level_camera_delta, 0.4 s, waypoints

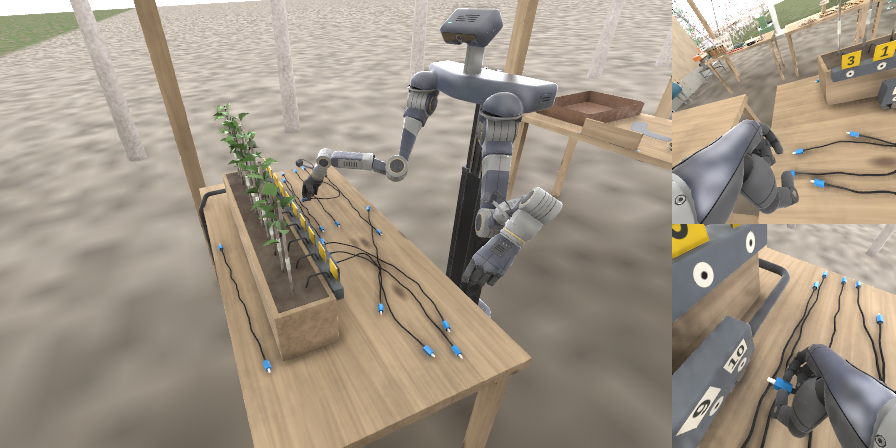R -175 805 1433, -22 89 -40, -39 29 87, 3, tips 18 33 106, 18 58 108, 6 45 62, -10 43 56, -22 42 51. L 319 634 699, -20 95 22, 73 0 68, 16, tips 17 -25 107, 17 -68 107, 7 -44 74, -10 -40 66, -21 -39 59. Base. Camera 854, -3 55 84, 100 5 0

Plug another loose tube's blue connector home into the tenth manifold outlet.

R479504496500503499497t500504497i501495498m500499501r500500500l501499501 L500500500500500500501t500500500i500500500m500500500r500500499l500500500 B500500500
